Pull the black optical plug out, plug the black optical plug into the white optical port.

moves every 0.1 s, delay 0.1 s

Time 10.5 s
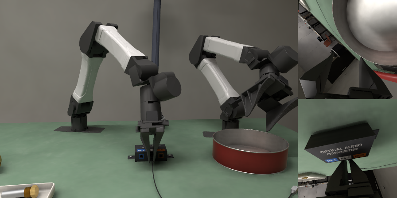C510 R508570411512587453599491507009 L578547413467556424582557506075

R492512533513495505500
R497506515507497502500
R502498498500500499500
R506492483494502497500
R507490480492502496500
R508489480492502496500
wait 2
R505495491496501498500
R500499498499500500517
R499500500500500500500
hold
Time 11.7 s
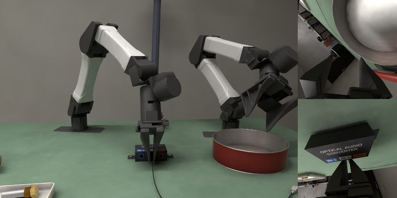C510 R508570411512587453599491507015 L578547413467556424582557506075

hold
R498498500
R496487501501500501500
R494474503501500501510
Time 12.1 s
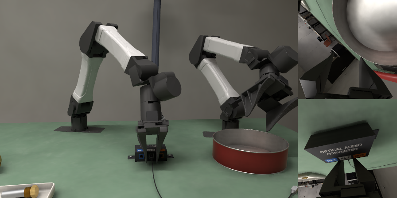C510 R508570411512587453599491507026 L578547413467556424582557506075

R490458506502500501500
R489442509501500500524
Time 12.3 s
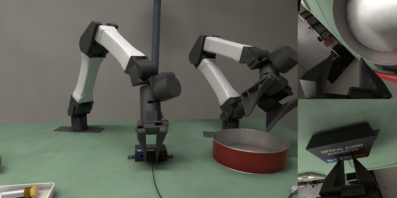C510 R507569412510588454599492507036 L578547413467556424582557506075

R489431513498500499500
R489429518497500498519
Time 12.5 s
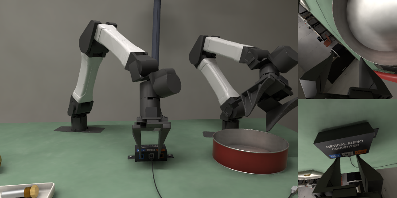C510 R507563413510589455599492507056 L578547413467556424582557506075

R491442518496500498500
R493458514497500499500
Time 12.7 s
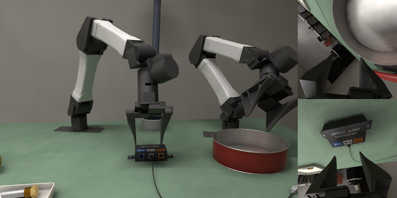C510 R506553414512587453599490508075 L578547413467556424582557506075

R495475510
hold
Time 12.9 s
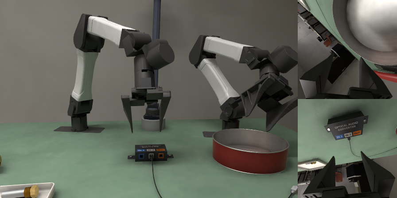C510 R505547416513586451599489508075 L578547413467556424582557506075

hold
hold
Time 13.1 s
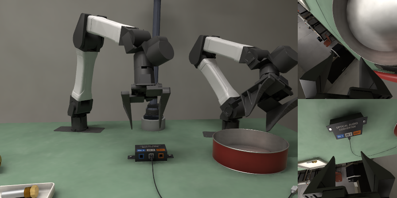C510 R504547417513587452599490509075 L578547413467556424582557506075

R500489500498501499500
hold
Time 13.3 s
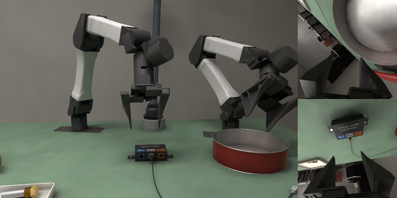C510 R504547417512587453599491509075 L578547413467556424582557506075

hold
hold
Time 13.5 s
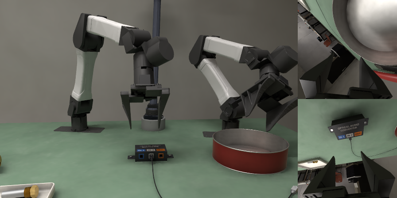C510 R504547417512587453599491508075 L578547413467556424582557506075

hold
hold
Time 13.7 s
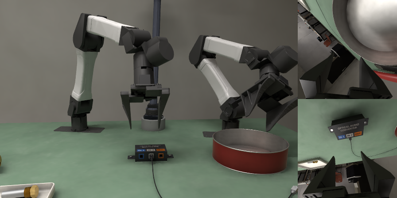C510 R504547417512587453599491508075 L578547413467556424582557506075

hold
hold
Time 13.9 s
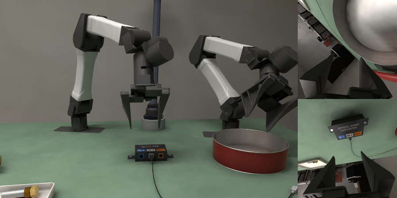C510 R504547417512587453599491508075 L578547413467556424582557506075

done
